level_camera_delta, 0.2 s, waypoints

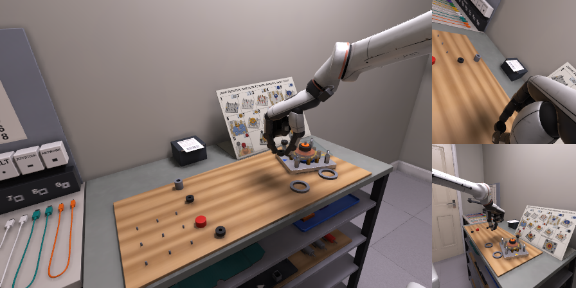R 181 327 636, -1 100 1, -83 -2 56, 9, tips 22 46 176, 22 88 178, 10 64 89, -15 61 79, -31 60 72. Base. Camera 1257, -3 42 91, 100 8 0

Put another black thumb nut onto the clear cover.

R551499521499484499491t501507498i501494498m500500500r500501500l501499501 B500500500
